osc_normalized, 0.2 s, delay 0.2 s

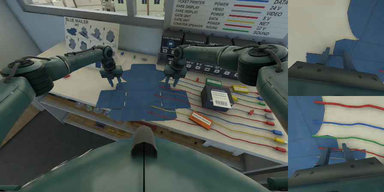R 607 -160 774, -1 10 -100, 0 -100 -10, 40. L 606 168 774, -1 -9 -100, 0 -100 9, 40. Base. Head 0 50. Camera 106 0 1259, 64 0 -77, 0 -100 0

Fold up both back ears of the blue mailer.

[0.006, 0.002, -0.021, 0.001, 0.006, 0.001, 0.28, 0.001, -0.004, -0.018, 0.000, 0.000, 0.000, 0.28, 0.000, 0.000, 0.000, 0.000, 0.000]
